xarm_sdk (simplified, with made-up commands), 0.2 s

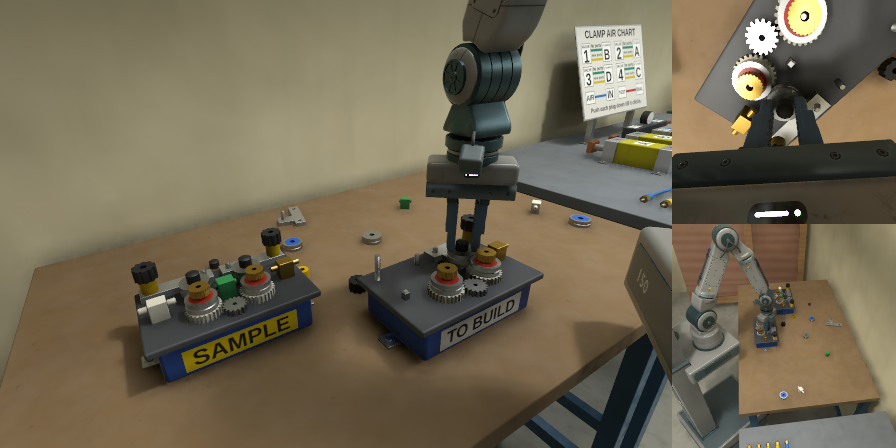R 371 -115 99, 0 0 -100, 99 13 0, 22. Base. Camera 345 397 359, 36 -83 -42, -92 -38 -5
arm.set_servo_cartesian([371.4, -115.0, 98.5, -180.0, 0.0, 97.7])
arm.set_gripper_position(171)
base.move(0.0, 0.0, 0.0)

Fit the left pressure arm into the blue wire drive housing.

arm.set_servo_cartesian([374.4, -116.4, 119.9, -180.0, 0.0, 97.7])
base.move(0.1, 0.0, 0.0)
